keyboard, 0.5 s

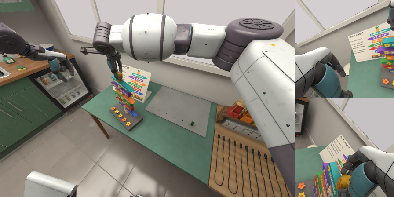R -186 333 533, 1 100 -1, -7 1 100, 41, tips 20 27 153, 34 87 154, 8 91 155. L -456 312 487, 0 100 0, -4 0 -100, 26, tips 22 -26 153, 22 -90 155, 9 -55 93. Base. Head 12 46. Camera 750, 0 71 70, 100 0 0

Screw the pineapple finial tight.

R> d3 s1 q45 z5 thumb 1 0 0 index 0 1 0 middle 1 -2 0 L> x1
